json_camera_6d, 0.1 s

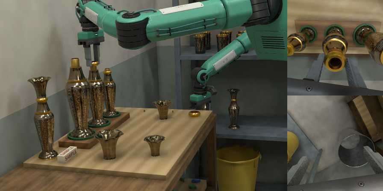R 279 107 2208, 6 97 24, -67 21 -71, 110. L -194 -128 1749, 5 97 23, -48 23 -85, 42. Base. Camera 1394, -6 -97 -24
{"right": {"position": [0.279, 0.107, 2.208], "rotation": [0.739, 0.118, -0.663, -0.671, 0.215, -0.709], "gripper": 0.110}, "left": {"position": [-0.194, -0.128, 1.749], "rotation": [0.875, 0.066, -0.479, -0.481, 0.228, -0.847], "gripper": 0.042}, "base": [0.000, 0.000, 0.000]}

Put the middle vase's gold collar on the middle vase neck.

{"right": {"position": [0.279, 0.107, 2.208], "rotation": [0.739, 0.118, -0.663, -0.671, 0.215, -0.710], "gripper": 0.110}, "left": {"position": [-0.194, -0.123, 1.750], "rotation": [0.875, 0.067, -0.479, -0.481, 0.228, -0.847], "gripper": 0.033}, "base": [0.000, 0.000, 0.000]}
